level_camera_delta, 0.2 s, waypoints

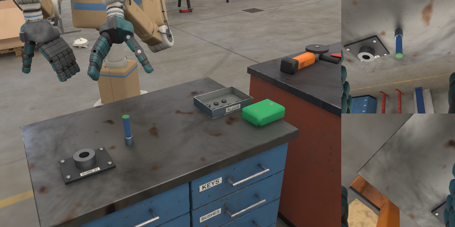R -474 398 1094, 0 100 0, 95 0 -30, 156, tips 0 -96 181, 43 93 184, 14 93 184, -14 93 184, -43 93 184. L -195 390 1031, 6 83 -55, 99 0 11, 156, tips 0 97 180, 43 -93 183, 14 -93 183, -14 -93 183, -43 -93 183. Camera 1514, -3 49 87, 100 6 0

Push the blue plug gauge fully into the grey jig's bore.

R500506500 L500506500
